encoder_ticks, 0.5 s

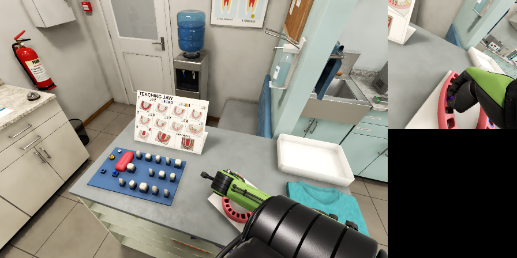R joints -20 38 109 -88 98, 311 -440 55, 1 2 -100, 11 -99 -2, 3, tips 12 37 124, 23 54 125, 5 56 125, -10 41 59. Torso joints 899. Base. Head -42 42. Camera 112 -55 781, 55 -50 -67, -67 -74 0
1819,2485,3283,1042,3158,3,12,37,124,23,54,125,5,56,125,-10,41,59,899,0,0,2048,1571,2525

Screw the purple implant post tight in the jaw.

1945,2424,3188,845,3323,0,20,57,116,21,46,121,5,45,120,-10,42,57,899,0,0,2048,1571,2525
